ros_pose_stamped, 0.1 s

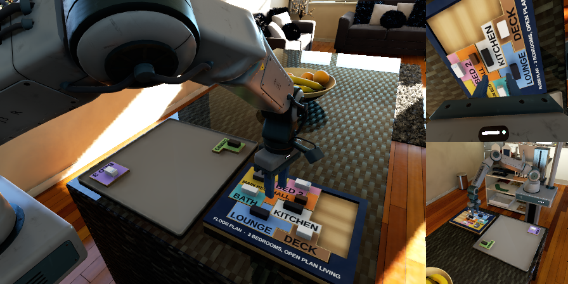R 523 -354 91, 1 -2 -100, -96 28 -1, 39. Base. Camera 68 -491 532, 69 47 -55, 53 -84 -6
pose: {position: {x: 0.5231, y: -0.3544, z: 0.0907}, orientation: {x: 0.598, y: -0.801, z: 0.011, w: 0.003}}
gripper: {position: 0.0390}
base: {forward: 0.0000, left: 0.0000, turn_left: 0.000}

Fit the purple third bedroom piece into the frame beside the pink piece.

pose: {position: {x: 0.5104, y: -0.3012, z: 0.0956}, orientation: {x: 0.473, y: -0.881, z: 0.018, w: 0.010}}
